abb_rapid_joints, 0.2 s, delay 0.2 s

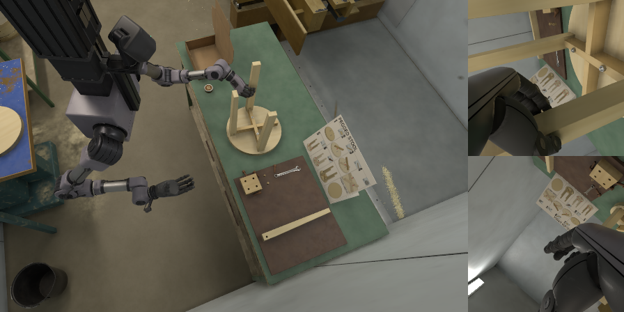R joints -50 15 135 0 26 -172, 309 -285 1244, 54 17 83, 81 18 -56, 96, tips 15 -12 123, 26 105 124, 5 106 125, -16 106 122, -40 102 103. L joints 11 27 104 51 -52 -98, 619 357 1093, 84 23 -48, -23 97 7, 26, tips 15 -27 124, 22 -69 125, 5 -67 126, -12 -65 122, -32 -64 109. Torso joints 609. Base. Camera 498 -642 2409, 3 40 -92, 100 5 5
T_ROB_R: MoveAbsJ [-49.9,15.2,134.6,0.0,25.5,-172.3], vmax, fine, tool0;
T_ROB_R: g_MoveTo 96.0;
T_ROB_R: Set_thumb [15.1,-12.1,123.1];
T_ROB_R: Set_index [25.9,105.4,124.4];
T_ROB_R: Set_middle [5.0,106.3,125.3];
T_ROB_R: Set_ring [-16.1,106.2,121.7];
T_ROB_R: Set_little [-39.7,102.0,103.2];
T_ROB_L: MoveAbsJ [10.8,26.5,103.6,51.0,-51.7,-98.0], vmax, fine, tool0;
T_ROB_L: g_MoveTo 25.8;
T_ROB_L: Set_thumb [14.8,-27.1,124.3];
T_ROB_L: Set_index [22.4,-68.8,125.1];
T_ROB_L: Set_middle [5.0,-67.1,125.5];
T_ROB_L: Set_ring [-12.4,-65.4,121.7];
T_ROB_L: Set_little [-31.6,-64.0,109.0];
Set_torso [608.6];
Set_base [0.0,0.0,0.0];

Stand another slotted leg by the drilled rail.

T_ROB_R: MoveAbsJ [-49.8,15.2,134.5,-0.1,25.5,-172.2], vmax, fine, tool0;
T_ROB_R: Set_thumb [15.0,-12.0,123.1];
T_ROB_R: Set_ring [-16.1,106.2,121.8];
T_ROB_L: MoveAbsJ [10.4,25.2,101.9,51.0,-50.5,-100.1], vmax, fine, tool0;
T_ROB_L: g_MoveTo 10.8;
T_ROB_L: Set_thumb [17.7,-62.4,110.1];
T_ROB_L: Set_index [21.5,-51.3,120.0];
T_ROB_L: Set_middle [5.0,-52.3,119.6];
T_ROB_L: Set_ring [-12.4,-59.5,119.8];
T_ROB_L: Set_little [-34.4,-63.0,108.8];
Set_base [0.1,-0.2,0.0];
